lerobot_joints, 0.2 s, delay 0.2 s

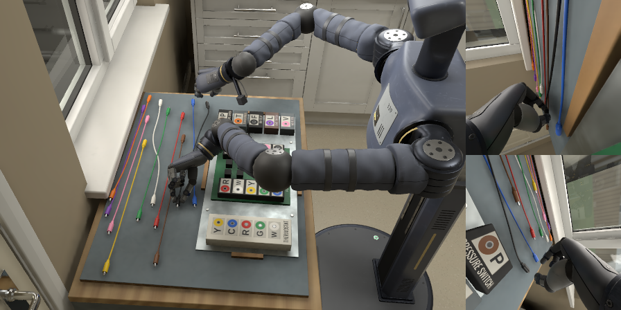R joints 82 48 -89 104 35 -77 37, 618 -279 69, 14 -53 -83, 97 26 0, 11, tips 15 28 124, 15 65 125, 6 44 74, -10 40 66, -21 39 59. L joints 88 6 -114 73 38 -97 53, 644 139 33, 3 83 -56, -100 4 0, 0, tips 15 -38 124, 15 -60 126, 6 -45 63, -10 -43 56, -22 -41 51. Torso joints 629. Base. Camera 445 889 977, 5 -70 -71, -100 -8 1
{"right_j1.pos": 81.5, "right_j2.pos": 48.4, "right_j3.pos": -89.4, "right_j4.pos": 103.9, "right_j5.pos": 35.0, "right_j6.pos": -77.5, "right_j7.pos": 36.5, "right_grip.pos": 12, "right_thumb_x.pos": 15.0, "right_thumb_y.pos": 28.2, "right_thumb_z.pos": 124.3, "right_index_x.pos": 15.4, "right_index_y.pos": 65.0, "right_index_z.pos": 125.1, "right_middle_x.pos": 6.3, "right_middle_y.pos": 43.9, "right_middle_z.pos": 74.2, "right_ring_x.pos": -9.5, "right_ring_y.pos": 39.8, "right_ring_z.pos": 66.2, "right_little_x.pos": -21.1, "right_little_y.pos": 39.4, "right_little_z.pos": 59.1, "left_j1.pos": 87.8, "left_j2.pos": 6.0, "left_j3.pos": -114.2, "left_j4.pos": 72.6, "left_j5.pos": 38.4, "left_j6.pos": -97.0, "left_j7.pos": 53.0, "left_grip.pos": 0, "left_thumb_x.pos": 15.2, "left_thumb_y.pos": -38.3, "left_thumb_z.pos": 123.8, "left_index_x.pos": 15.4, "left_index_y.pos": -59.6, "left_index_z.pos": 126.4, "left_middle_x.pos": 6.4, "left_middle_y.pos": -45.4, "left_middle_z.pos": 63.0, "left_ring_x.pos": -10.2, "left_ring_y.pos": -43.3, "left_ring_z.pos": 56.3, "left_little_x.pos": -22.0, "left_little_y.pos": -41.4, "left_little_z.pos": 51.3, "t1.pos": 628.8, "forward.pos": 0.0, "left.pos": 0.0, "turn_left.pos": 0.0}

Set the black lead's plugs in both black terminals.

{"right_j1.pos": 78.2, "right_j2.pos": 43.8, "right_j3.pos": -95.1, "right_j4.pos": 103.5, "right_j5.pos": 21.7, "right_j6.pos": -83.9, "right_j7.pos": 39.6, "right_grip.pos": 11, "right_thumb_x.pos": 15.6, "right_thumb_y.pos": 28.3, "right_thumb_z.pos": 124.3, "right_index_x.pos": 15.2, "right_index_y.pos": 64.6, "right_index_z.pos": 125.1, "right_middle_x.pos": 6.3, "right_middle_y.pos": 43.8, "right_middle_z.pos": 73.3, "right_ring_x.pos": -9.6, "right_ring_y.pos": 39.8, "right_ring_z.pos": 65.9, "right_little_x.pos": -21.0, "right_little_y.pos": 39.4, "right_little_z.pos": 58.6, "left_j1.pos": 87.8, "left_j2.pos": 5.9, "left_j3.pos": -114.2, "left_j4.pos": 72.6, "left_j5.pos": 38.4, "left_j6.pos": -97.0, "left_j7.pos": 53.0, "left_grip.pos": 0, "left_thumb_x.pos": 17.0, "left_thumb_y.pos": -52.2, "left_thumb_z.pos": 118.5, "left_index_x.pos": 18.5, "left_index_y.pos": -44.3, "left_index_z.pos": 120.9, "left_middle_x.pos": 6.3, "left_middle_y.pos": -44.9, "left_middle_z.pos": 63.4, "left_ring_x.pos": -10.3, "left_ring_y.pos": -43.1, "left_ring_z.pos": 56.3, "left_little_x.pos": -21.0, "left_little_y.pos": -40.5, "left_little_z.pos": 52.0, "t1.pos": 628.8, "forward.pos": 0.0, "left.pos": 0.0, "turn_left.pos": 0.0}
